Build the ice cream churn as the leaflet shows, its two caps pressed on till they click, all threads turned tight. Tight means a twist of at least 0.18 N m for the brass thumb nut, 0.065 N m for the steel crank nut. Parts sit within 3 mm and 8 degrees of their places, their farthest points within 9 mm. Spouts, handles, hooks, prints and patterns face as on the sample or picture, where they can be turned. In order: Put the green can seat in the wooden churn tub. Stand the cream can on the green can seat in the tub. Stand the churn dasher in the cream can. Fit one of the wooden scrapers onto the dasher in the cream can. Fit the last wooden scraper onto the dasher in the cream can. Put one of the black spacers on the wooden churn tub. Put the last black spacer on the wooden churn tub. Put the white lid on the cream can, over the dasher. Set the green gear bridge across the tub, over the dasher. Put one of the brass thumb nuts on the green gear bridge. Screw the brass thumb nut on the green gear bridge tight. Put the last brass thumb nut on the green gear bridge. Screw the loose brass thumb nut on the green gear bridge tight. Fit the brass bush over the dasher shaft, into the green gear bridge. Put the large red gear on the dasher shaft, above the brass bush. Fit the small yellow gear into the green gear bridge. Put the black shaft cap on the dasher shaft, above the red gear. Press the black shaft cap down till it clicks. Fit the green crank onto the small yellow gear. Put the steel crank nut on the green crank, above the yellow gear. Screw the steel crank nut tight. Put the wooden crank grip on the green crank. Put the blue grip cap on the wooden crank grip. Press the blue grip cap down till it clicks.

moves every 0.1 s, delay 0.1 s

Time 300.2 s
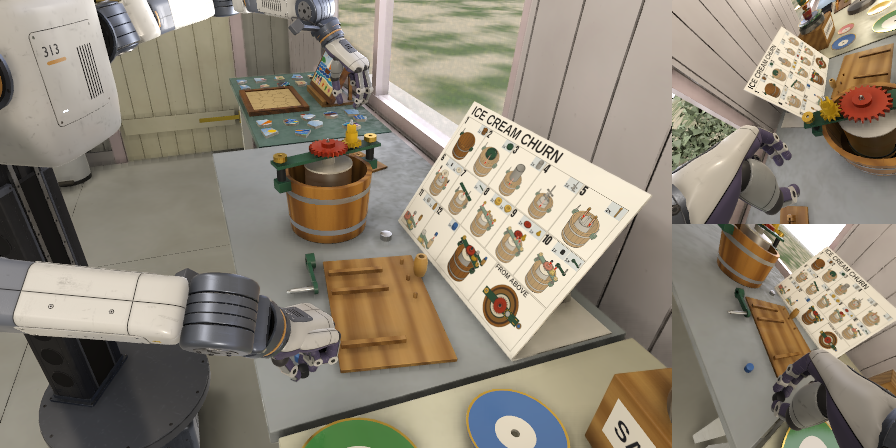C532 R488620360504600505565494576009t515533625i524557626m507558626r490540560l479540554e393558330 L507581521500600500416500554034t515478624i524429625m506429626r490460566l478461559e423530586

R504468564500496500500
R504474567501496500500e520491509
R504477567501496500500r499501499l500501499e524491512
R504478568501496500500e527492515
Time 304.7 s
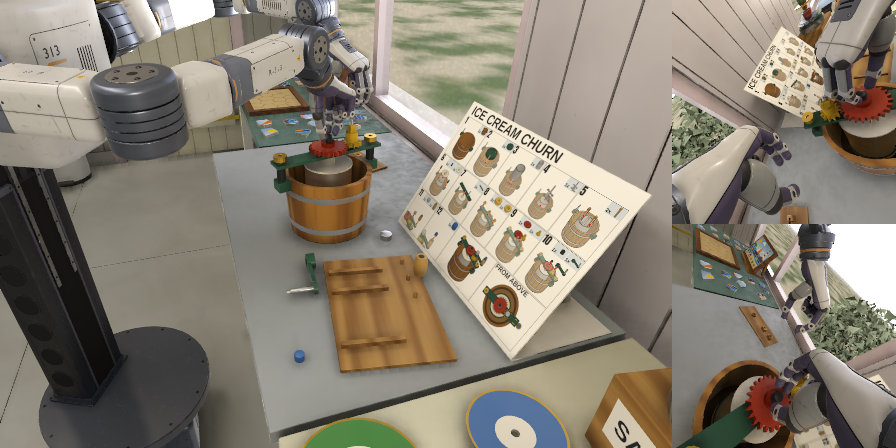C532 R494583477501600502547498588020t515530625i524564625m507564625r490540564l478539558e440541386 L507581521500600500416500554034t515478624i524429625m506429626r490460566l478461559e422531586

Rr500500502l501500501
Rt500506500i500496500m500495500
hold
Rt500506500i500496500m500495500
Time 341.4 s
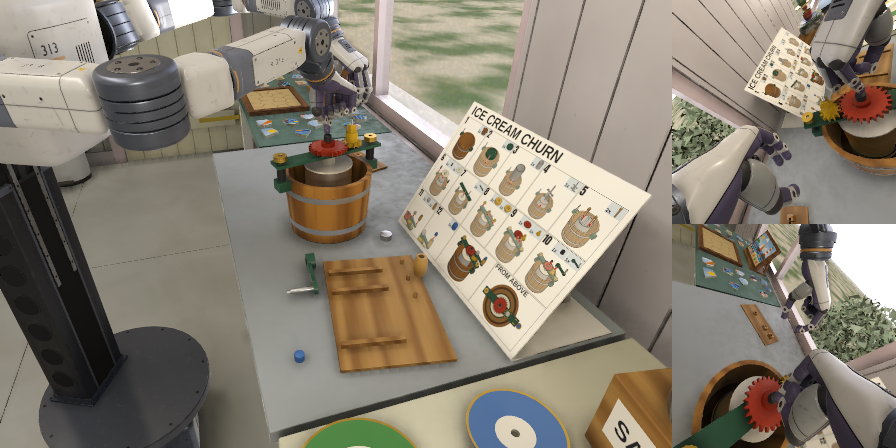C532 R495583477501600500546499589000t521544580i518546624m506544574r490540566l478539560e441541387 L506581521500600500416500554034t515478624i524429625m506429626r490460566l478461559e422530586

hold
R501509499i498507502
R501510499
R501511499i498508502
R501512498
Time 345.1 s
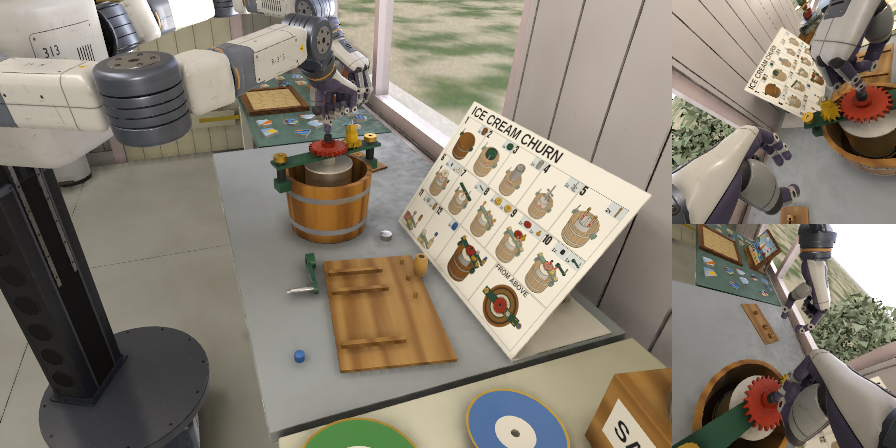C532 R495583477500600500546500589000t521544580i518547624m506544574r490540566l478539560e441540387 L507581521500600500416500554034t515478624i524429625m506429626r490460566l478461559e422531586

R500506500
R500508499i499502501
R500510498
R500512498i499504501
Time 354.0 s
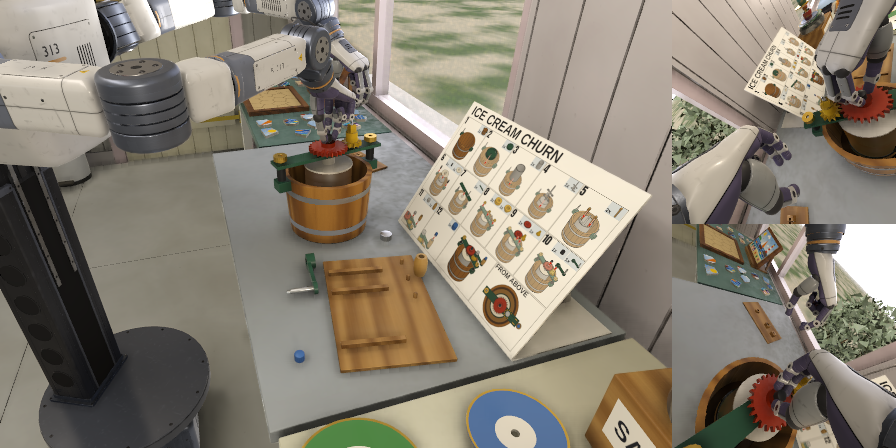C532 R494587477500600500546500589011t516534625i524560626m506560626r490540563l479539557e441542387 L507581521500600500416500554034t515478624i524429625m506429626r490460566l478461559e422530586

hold
hold
R500500500500491500500
R500500500500482500500
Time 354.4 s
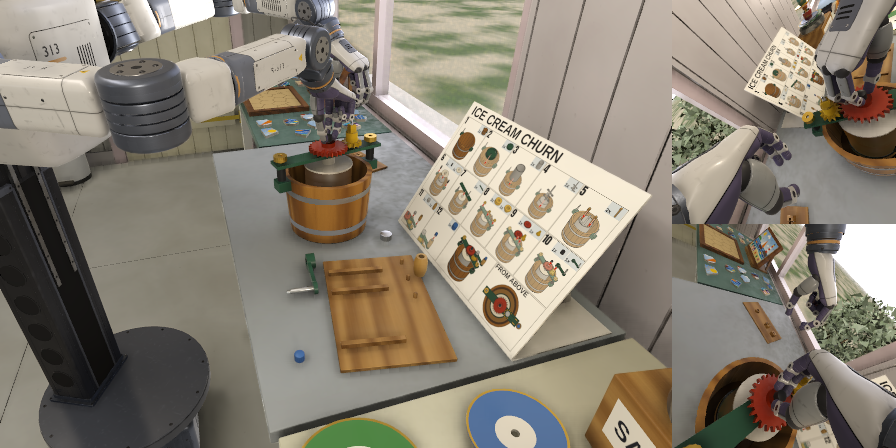C532 R494587477500600499543500590011t516534625i523559625m506560625r490541562l479540556e441543387 L507581521500600500416500554034t515478624i524429625m506429626r490460566l478461559e422530586

R500500500500484500500
hold
hold
hold
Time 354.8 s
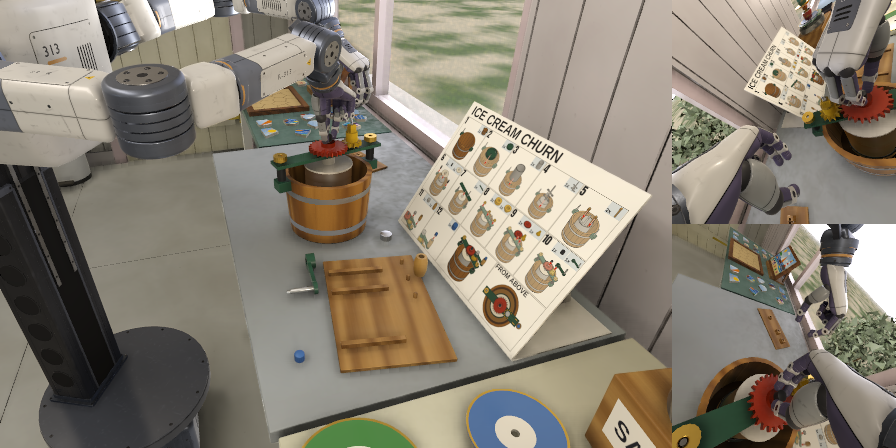C532 R494587477500600500530500595011t516534625i523559625m506560625r490541562l479540556e441545388 L507581521500600500416500554034t515478624i524429625m506429626r490460566l478461559e422530586

R500500500500488500500t499506498m500497499r500500499l500500499
R501500500500478500500t499507498i500497499r500500498
R500501500501480501500l500500498
R500500501t500506498r499501498
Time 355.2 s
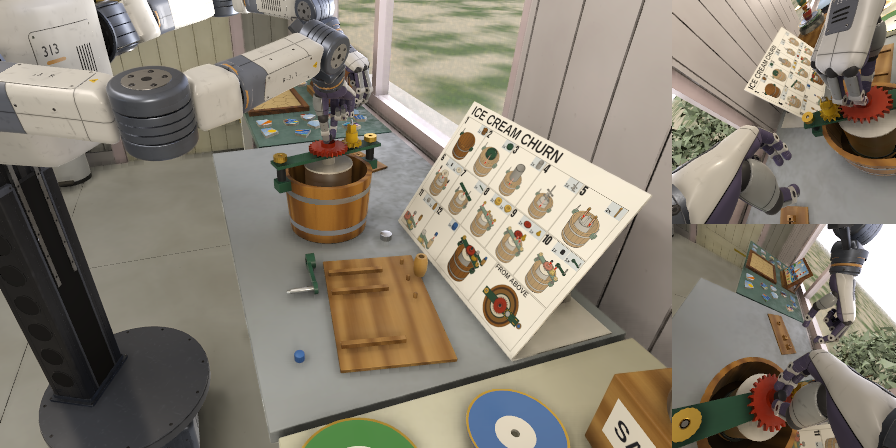C532 R494587477500600500511500599010t515534624i524559625m506560626r490541561l478540555e442547392 L507581521500600500416500554034t515478624i524429625m506429626r490460566l478461559e422530586

Rm500496498
hold
R500500500
hold
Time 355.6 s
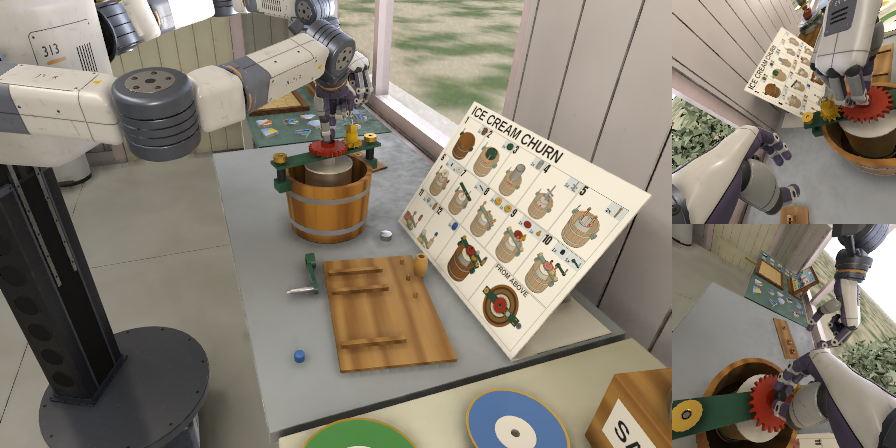C532 R494587477500600500509500600010t515534624i524559625m506560625r490542559l478540554e442547393 L506581521500600500416500554034t515478624i524429625m506429626r490460566l478461559e422530586

R500501500499510500500t501506499i500499500m500497499
R500500500499527500500t501505499e498486483
R500499499500537500500t500504499m500498499r500500501l501500501
R500498499501528499500
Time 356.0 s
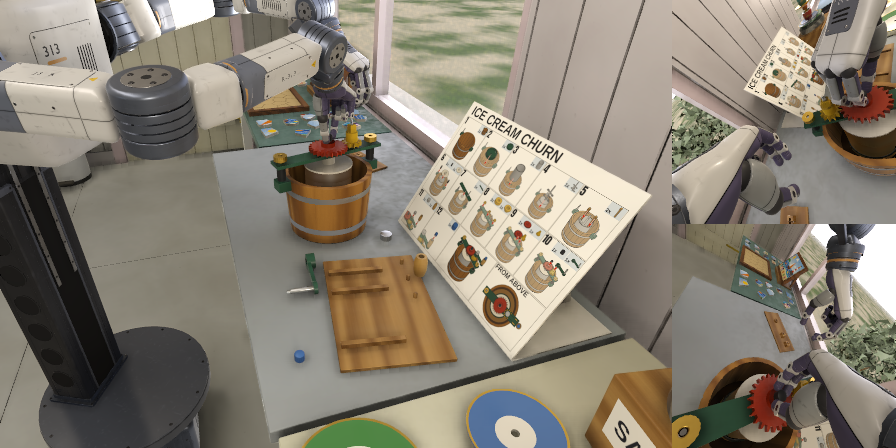C532 R494587477500600499535501594011t515534625i524559625m507560625r490542560l478540554e441543388 L507581521500600500416500554034t515478624i524429625m506429626r490460566l478461559e422531586

R500498500501513500500r500499502l501500502
R500498501500503500500
R500498500m500498500
R500498500r500500501
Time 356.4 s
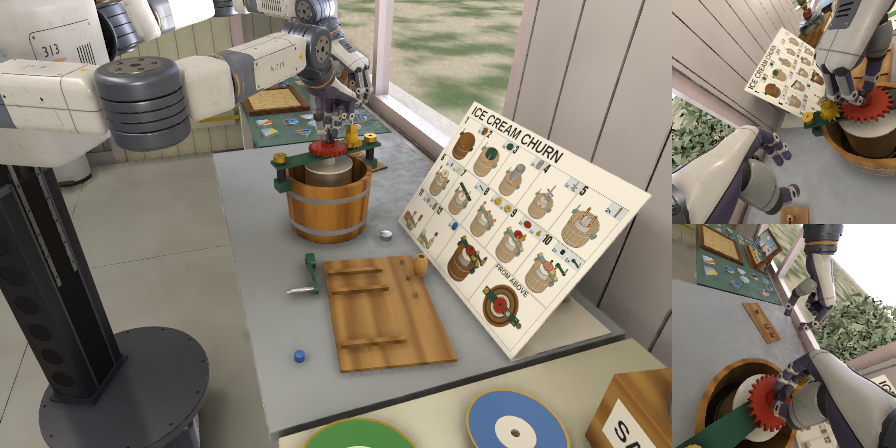C532 R494586478500600500546500589011t515534624i524559625m507560625r490541562l479540556e441541386 L507581521500600500416500554034t515478624i524429625m506429626r490460566l478461559e422531586

Rt500503499l500500501
hold
Rr500500501
hold
R500498500t501506499i499498499m499496498r500500499
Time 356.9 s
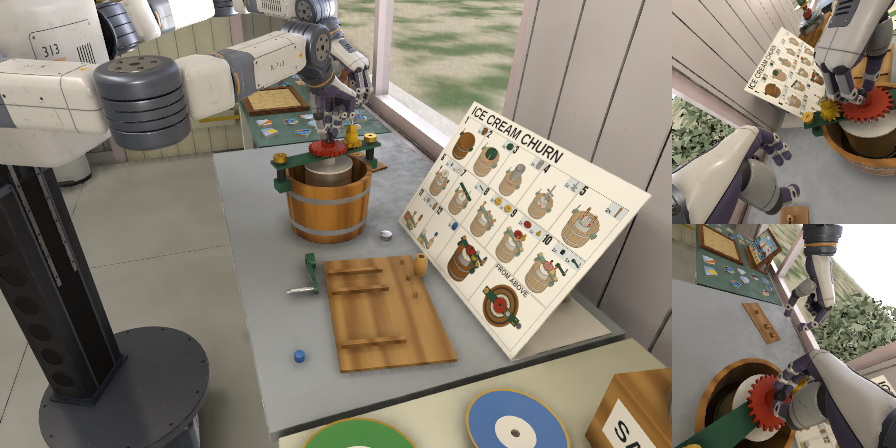C532 R494586477500600500546500589011t515534624i524559625m507560626r490541563l479540557e441541386 L507581521500600500416500554034t515478624i524429625m506429626r490460566l478461559e422531586

R500495500t501507498r500500498l500500498
R500493500500511500500r500501497
R499493500500528500500i500497499l500500498e499484497
R499494500499543500500e500495501
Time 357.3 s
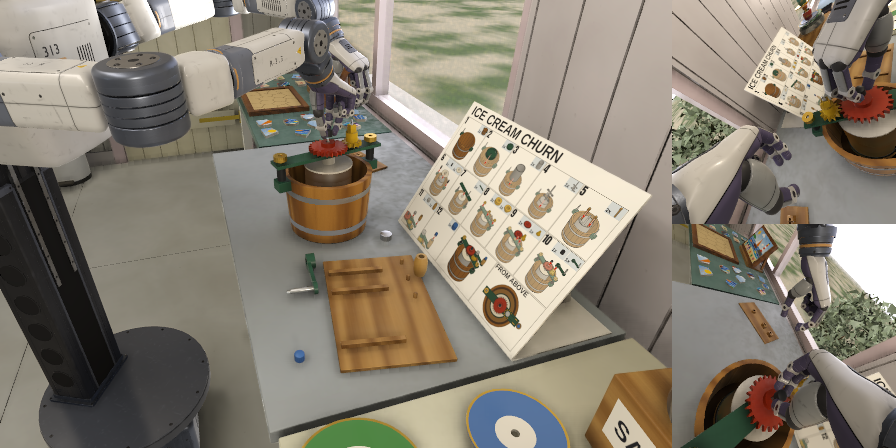C532 R494584477500600500558501581010t516535624i524559625m506560625r490542560l478540555e440538386 L507581521500600500416500554034t515478624i524429625m506429626r490460566l478461559e422531586

R499492501500552500500e503506512
R500492501500555500500
R501493501500541499500
hold
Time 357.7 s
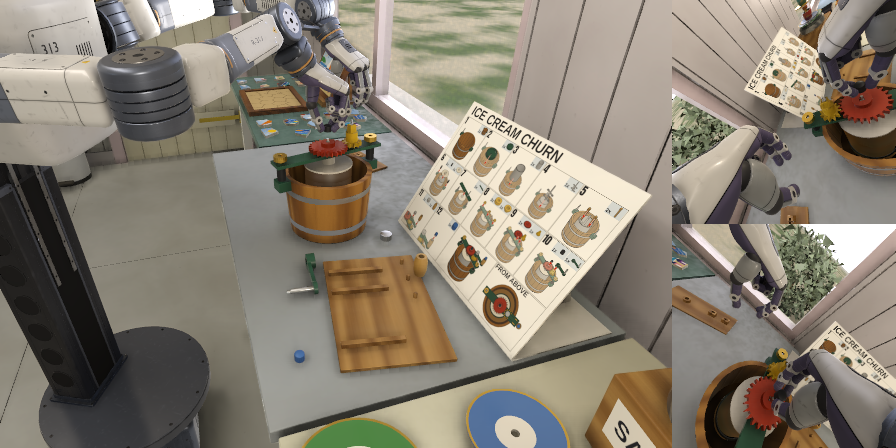C532 R494581477500600500595500531010t516535624i524559625m506560625r490542560l478540554e442538391 L507581521500600500416500554034t515478624i524429625m506429626r490460566l478461559e422530586

hold
R499500499500500500500
hold
hold
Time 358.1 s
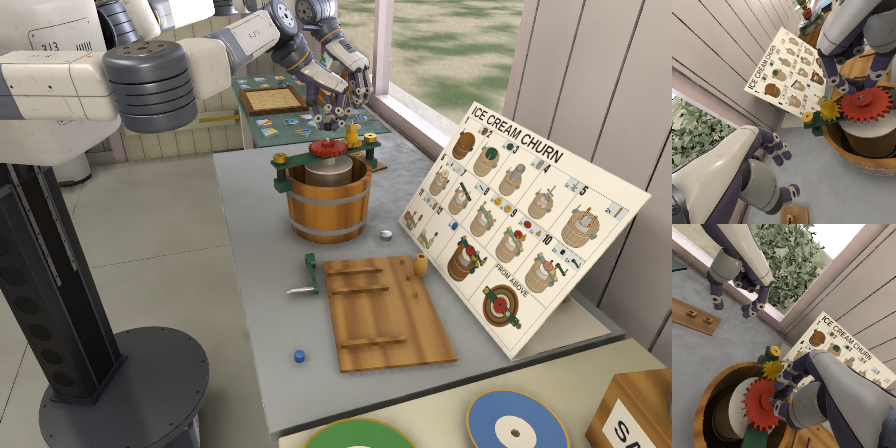C532 R494581477500600500596500527010t516535624i524559625m506560625r490542560l478540554e442538392 L507581521500600500416500554034t515478624i524429625m506429626r490460566l478461559e422530586

R500505502500500499500
R499510502501500497500
R499512501
R499510500t499506499r500500499l501501499
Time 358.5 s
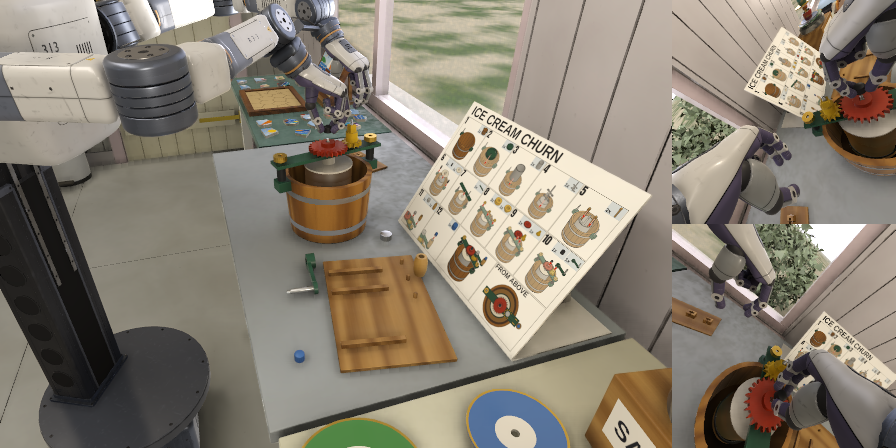C532 R494583478502600500596498527010t516535624i524559625m506560625r490542560l478540554e442539392 L507581521500600500416500554034t515478624i524429625m506429626r490460566l478461559e422530586

R500506500
R500504500
hold
hold
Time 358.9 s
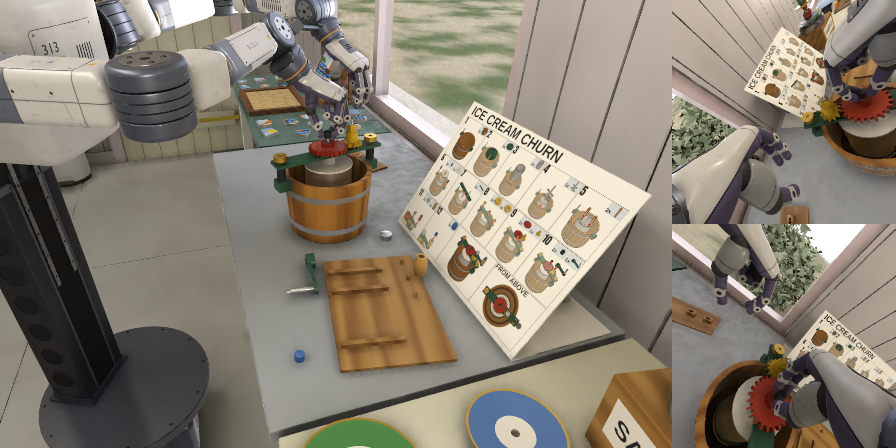C532 R494585478503600501596497527010t515534625i524559625m506560625r490542559l479541553e442541391 L507581521500600500416500554034t515478624i524429625m506429626r490460566l478461559e422530586

hold
Rt500508497i499497499m500496498
R500501499500500499500t500509497i499496499m500495498r500501499l500500499
R500502499r500501498
R500503500i499496499r500501498l500501498
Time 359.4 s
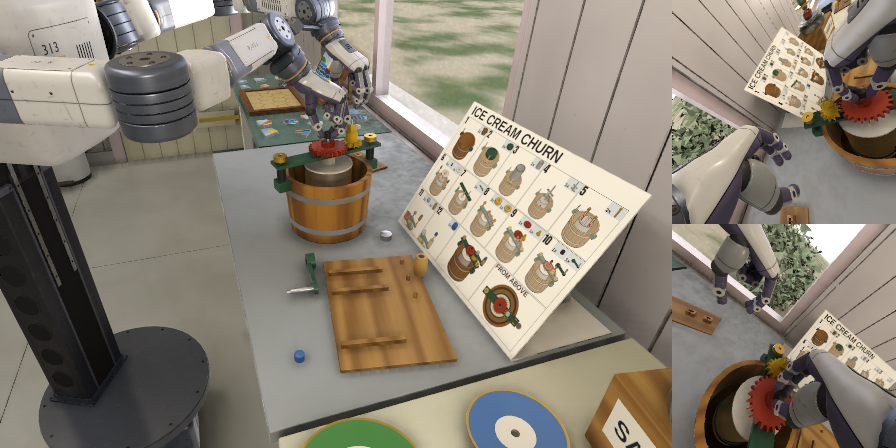C532 R494585478504600501596496527010t515535624i524559625m506560625r490542558l479541553e442541391 L507581521500600500416500554034t515478624i524429625m506429626r490460566l478461559e422530586

R501503500r500501498
R500503500
R500503500
R500503500
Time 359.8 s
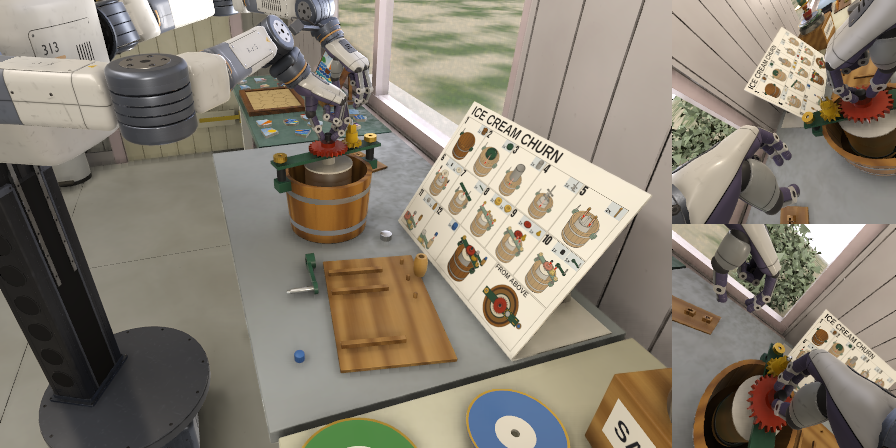C532 R494587478504600501596496527009t515535624i524559625m506560625r490543556l478542551e442542391 L507581521500600500416500554034t515478624i524429625m506429626r490460566l478461559e422530586

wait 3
Rt500504499i499498499m500497499
Rt501500500i500500501m500499500
Rt500498500i500502500m500502500
Rt500496500i500504500m500505500
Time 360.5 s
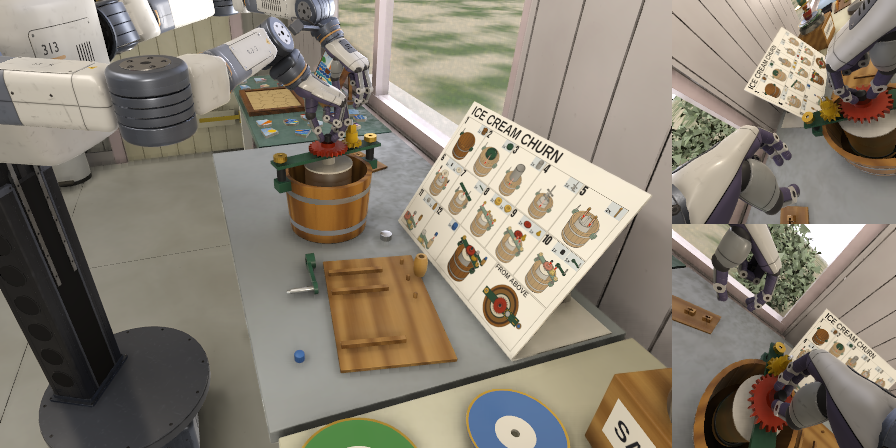C532 R494587478504600501596496527012t516533625i524560626m506560626r490543556l478542551e442542391 L506581521500600500416500554034t515478624i524429625m506429626r490460566l478461559e422530586

Rt500496500i500505500
Ri500503500
Rt500498500r500500503l500500503
Ri500501500r500498506l501498505
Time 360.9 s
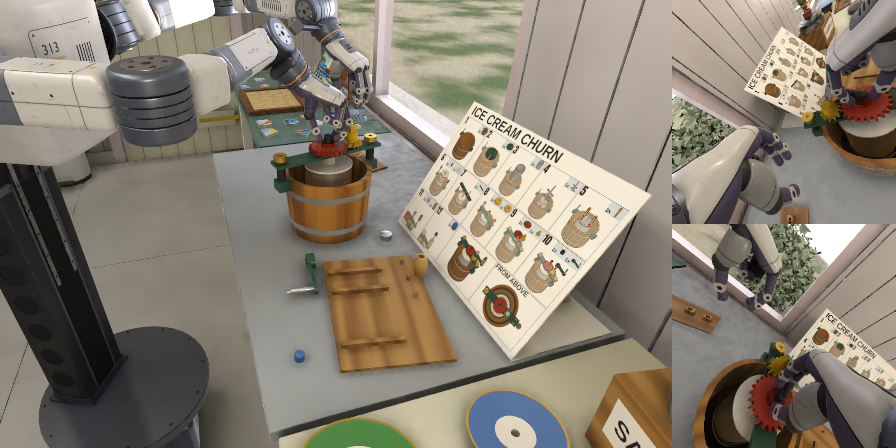C532 R494587478504600501596496527020t515530625i524564625m506565625r490543557l478542552e442542391 L507581521500600500416500554034t515478624i524429625m506429626r490460566l478461559e422530586

R500495500r500496505l500499503
R500486500r500498505l500498504
R500478500r500499503
R500477500r500501503l501499503
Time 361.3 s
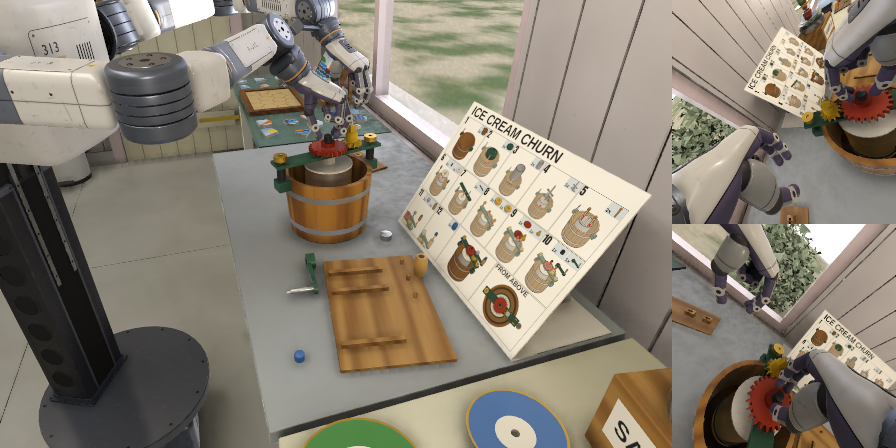C532 R494584478504600501596496527021t515529624i524565625m506565625r490540563l478540557e442541391 L507581521500600500416500554034t515478624i524429625m506429626r490460566l478461559e422530586

R500483500r500500502
Rl500500502
Rl500500501
R500500500
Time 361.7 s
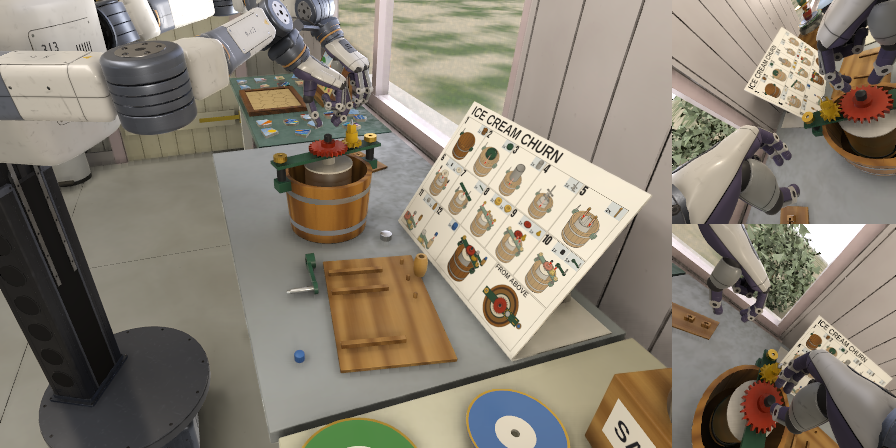C532 R494579478504600501596496527021t515529624i524565625m506565625r490540566l478539560e442538391 L507581521500600500416500554034t515478624i524429625m506429626r490460566l478461559e422530586

hold
Ri500501500
Rt514506500i501513501m501505502r500500501
Rt538523491i503536498m501528505r499500517l500499506
Rt548541476i503559486m500559497r496527548l497508530
Rt534554462i501558475m498571482r493579546l487542543
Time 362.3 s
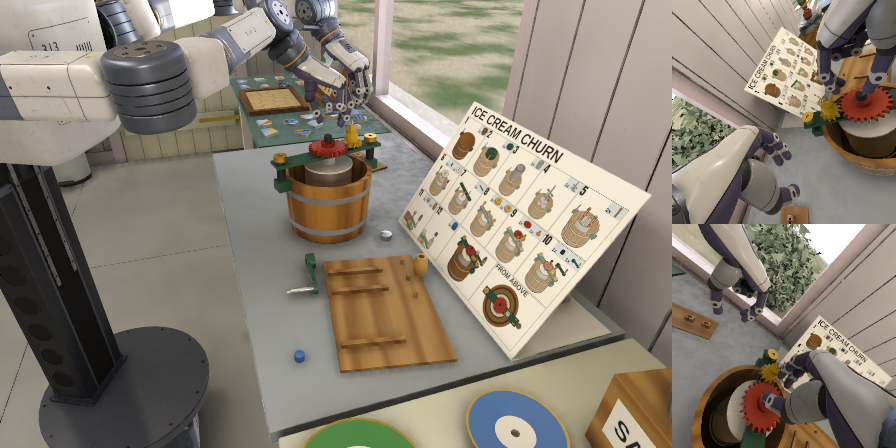C532 R494579478504600501596496527034t553550617i527602623m507596631r489541589l480539571e442538391 L507581521500600500416500554034t515478624i524429625m506429626r490460566l478461559e422530586

Rt502554458i500538477m498553477r493597514l478576522
Rt487537471i500518485r496574483l483568498
Rt491515487i500505496m499508493r500523488l493534488
Rt498500501i496490510m499499500r501503497l499509493
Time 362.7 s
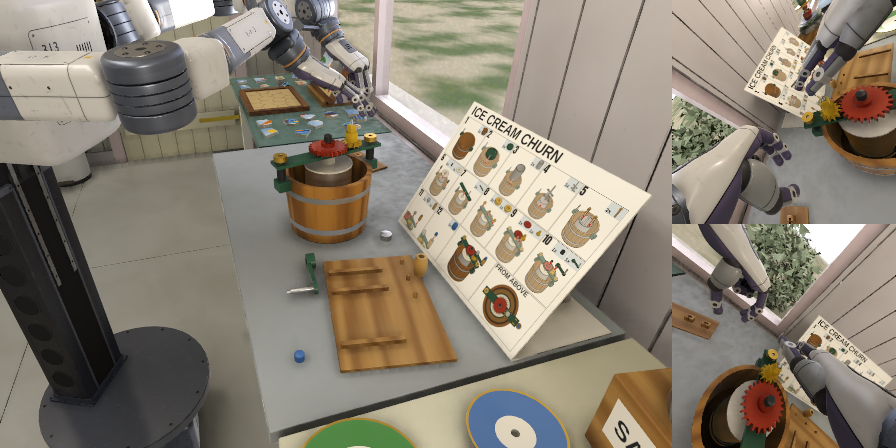C532 R494579478504600501596496527027t558603574i527641600m505648608r483639604l458614593e442538391 L507581521500600500416500554034t515478624i524429625m506429626r490460566l478461559e422530586

Rt500485510i490460525m499456518r501479512l500496503
Rt491472513i491430526m500410502r504430509l506465512
Rt479461508i496424512m502407465r506409474l516431495
Rt468457496i500450501m502445451r505433453l518434465
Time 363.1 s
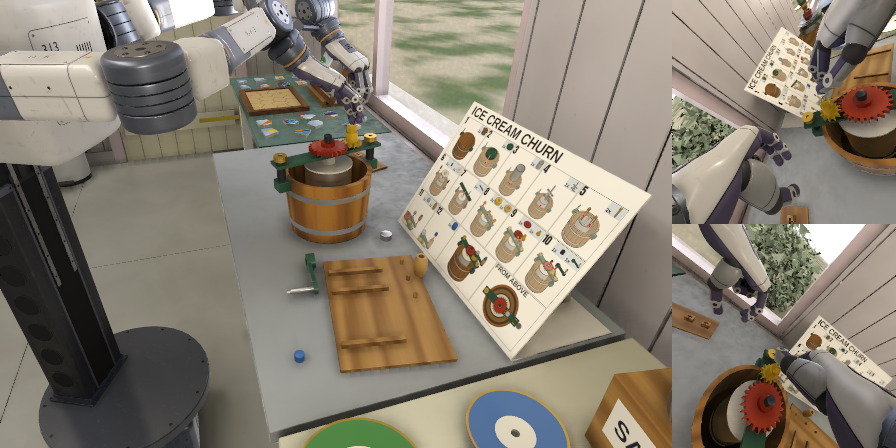C532 R494579478504600501596496527000t547576588i516574629m504559609r487565612l472576603e442538391 L507581521500600500416500554034t515478624i524429625m506429626r490460566l478461559e422530586

Rt475469492i501479497m502484468r503475455
Ri500495499m501497491l505492476
Rt493494498i500496499m500500495l503500493
R500500500501499500500t497498499r500500498l501500495
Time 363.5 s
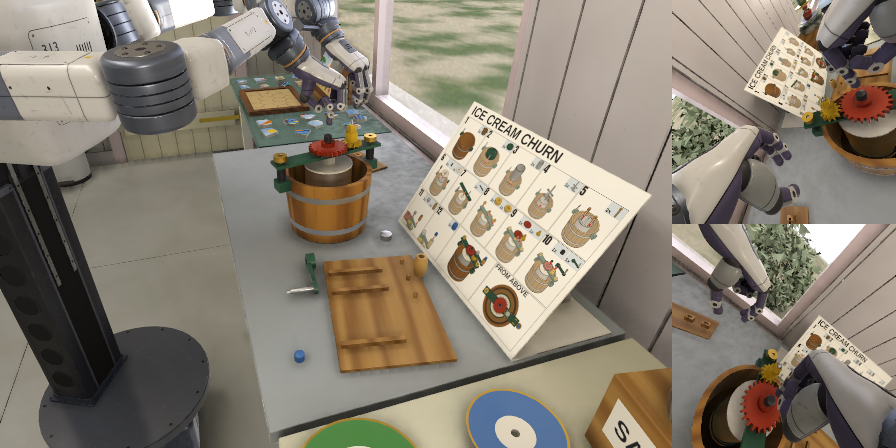C532 R494579478504600501596496527000t523546581i517552626m506543577r490540567l477538564e442538391 L507581521500600500416500554034t515478624i524429625m506429626r490460566l478461559e422530586

R500501500501494499500i500497499l501501496e499500494
R500502499502487498500
R500504498503480496500
R500505497505474496500
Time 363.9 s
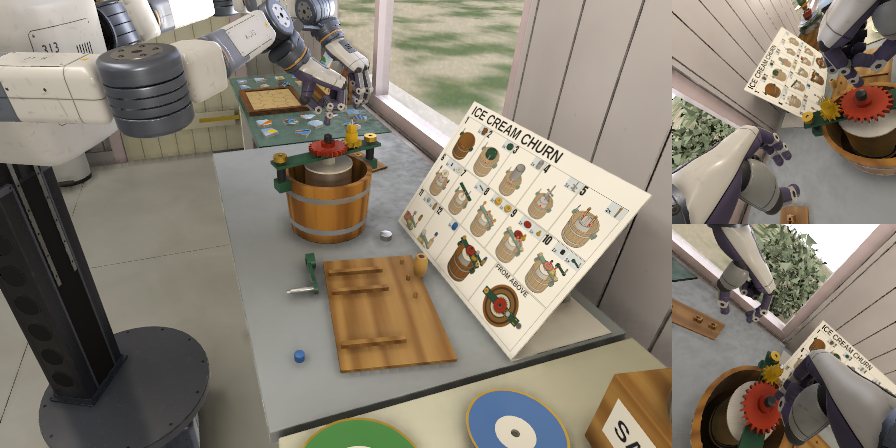C532 R494579478505600503593494537000t521545580i517548625m506544574r490540566l478539560e441538389 L507581521500600500416500554034t515478624i524429625m506429626r490460566l478461559e422530586

R500506497506470496500
R500506497506469496500
R500506497507470497500
R501505497507471497500
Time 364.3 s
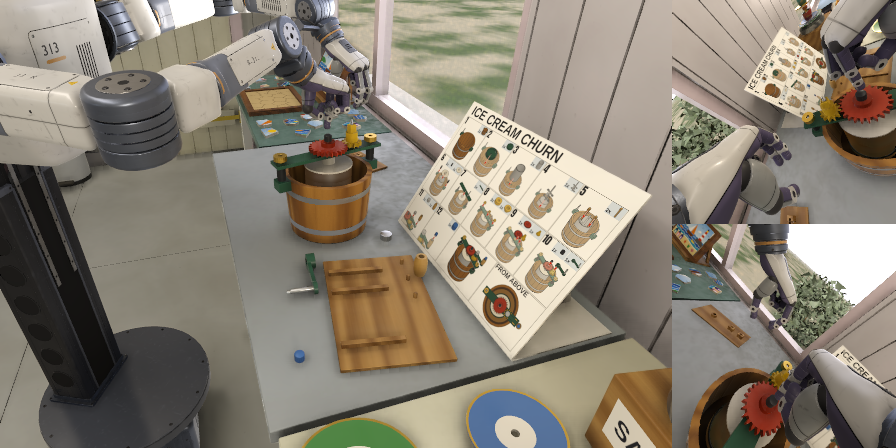C532 R494581477508599514569485571000t521544580i517548625m506544574r490540566l478539560e438546379 L507581521500600500416500554034t515478624i524429625m506429626r490460566l478461559e422530586

R502504498507475498500
R502503498505480498500e497513496
R500502499503488499500
R500500500
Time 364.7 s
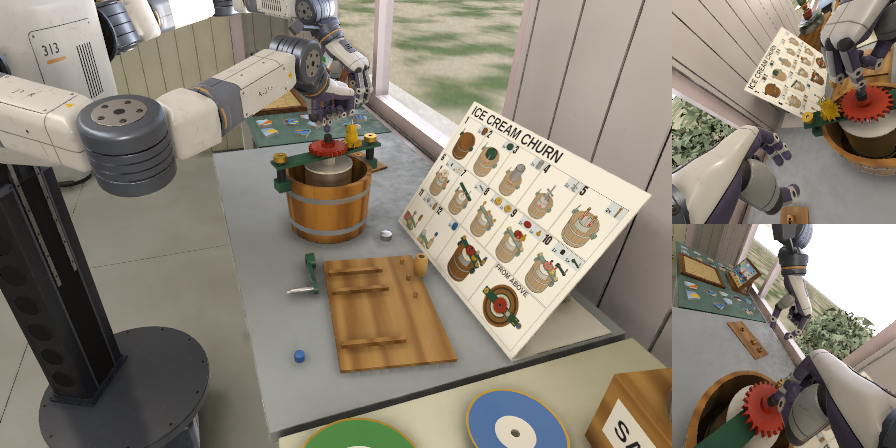C532 R494583476505597522547478586000t521544580i517548625m506544574r490540566l478539560e437552377 L507582521500600500416500554034t515478624i524429625m506429626r490460566l478461559e422531586

hold
hold
hold
R501502501499499500500
R501503502
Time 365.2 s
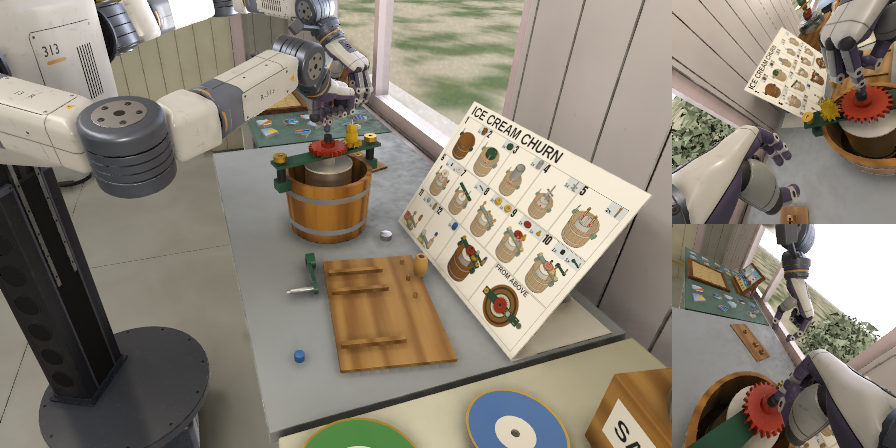C532 R494582477505597523546478586000t521544580i517548625m506544574r490540566l478539560e437552377 L507581521500600500416500554034t515478624i524429625m506429626r490460566l478461559e422531586

R501504502
hold
R500502500
Ri500499500
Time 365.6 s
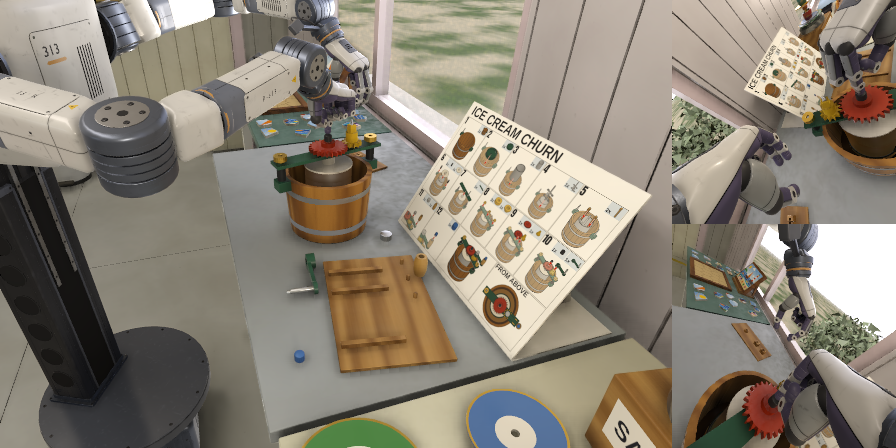C532 R495584477505597522545478586000t521544580i517548625m506544574r490540566l478539560e437552378 L507581521500600500416500554034t515478624i524429625m506429626r490460566l478461559e422531586

hold
hold
hold
R501503499
R501505499i500501500
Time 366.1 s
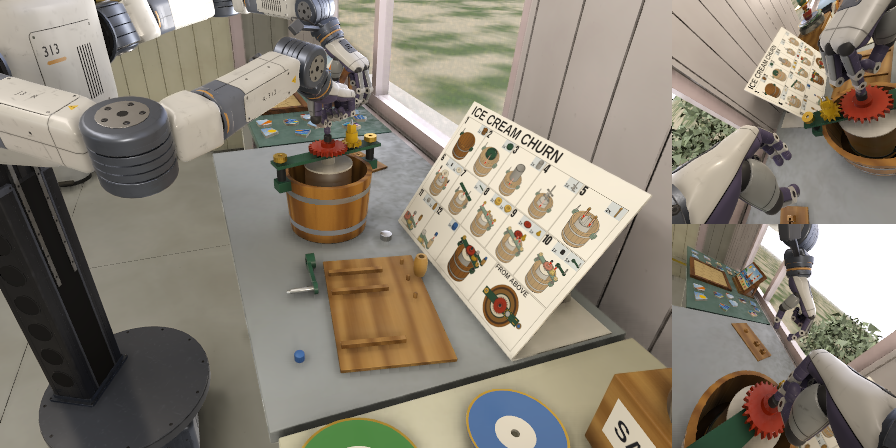C532 R495584477505597522545478586000t521544580i517547624m506544574r490540566l478539560e437552378 L507581521500600500416500554034t515478624i524429625m506429626r490460566l478461559e422531586

R501507499
R500509499i500502501
hold
hold
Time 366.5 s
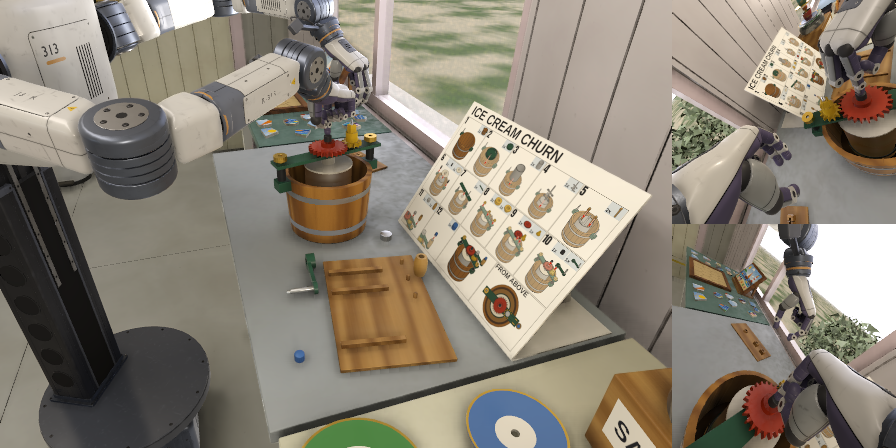C532 R495584477505597523545477586000t521544580i517547624m506544574r490540566l478539560e437553378 L506581521500600500416500554034t515478624i524429625m506429626r490460566l478461559e422530586

R501510499
R501513499
R501514499
R501516498i499500500
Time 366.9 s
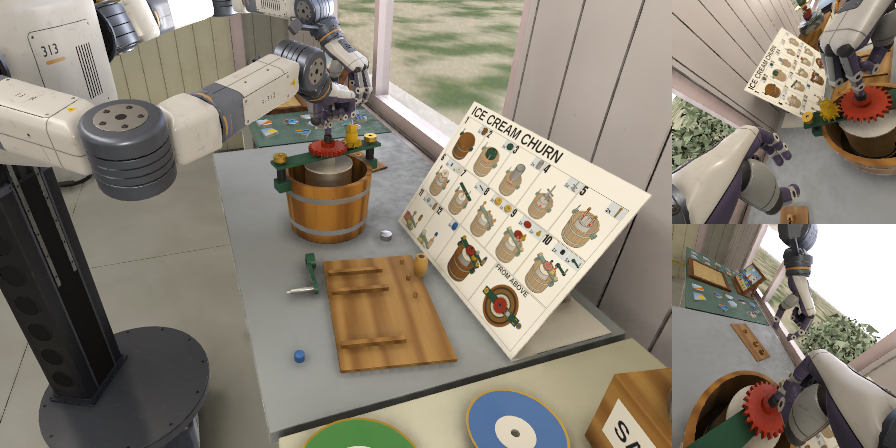C532 R495584477506597523545477586000t521544580i517548625m506544574r490540566l478539560e437554378 L506581521500600500416500554034t515478624i524429625m506429626r490460566l478461559e422531586

hold
hold
hold
R501516497
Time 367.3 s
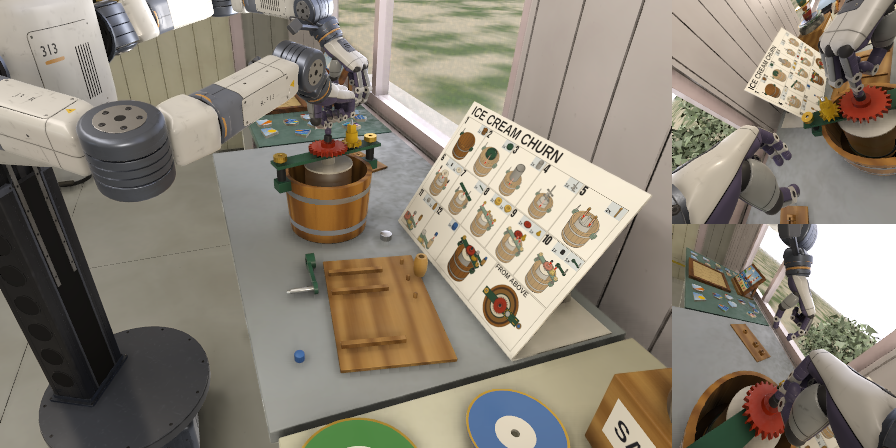C532 R495584477506597524545476586000t521544580i517549625m506544574r490540566l478539560e437554378 L506581521500600500416500554034t515478624i524429625m506429626r490460566l478461559e422531586

Ri500499499
R500516496i500498499
hold
Ri500495499
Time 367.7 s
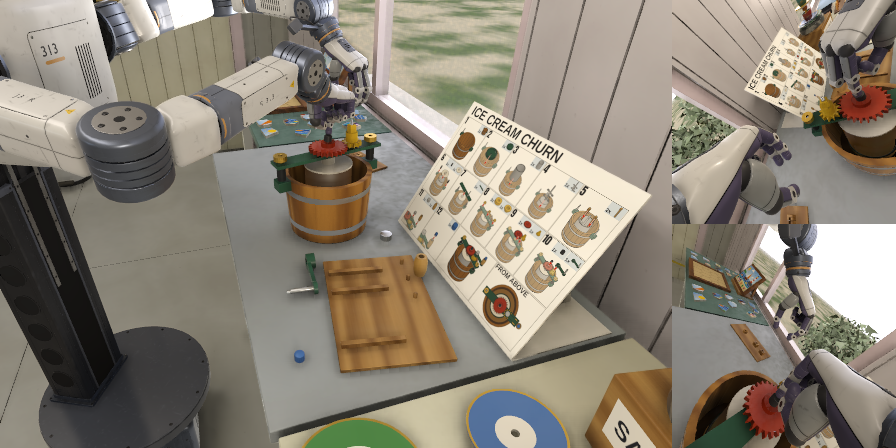C532 R495584477506597524545476586000t521544580i517552626m506544574r490540566l478539560e437554377 L506581521500600500416500554034t515478624i524429625m506429626r490460566l478461559e422531586

hold
R501516497i501494498
R501516497i501493498
Ri501495499
